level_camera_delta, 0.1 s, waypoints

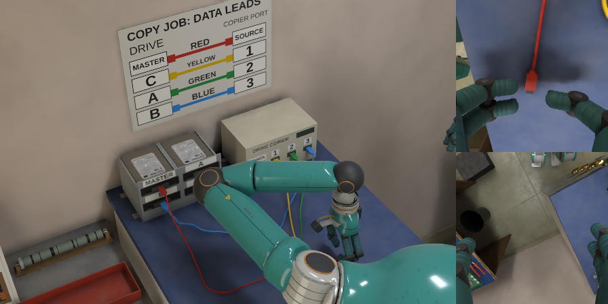R 517 966 1210, 0 100 0, -100 0 -4, 126, tips 0 -75 146, 12 74 147, -12 74 147. L 222 1257 1166, 0 100 -1, -37 1 93, 27, tips 0 22 129, 12 -21 130, -12 -21 130. Base. Camera 1290, -2 63 78, 100 4 0

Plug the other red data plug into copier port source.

R500500500 L499504499500504500497t500497499i500501500m500502499 B500500500
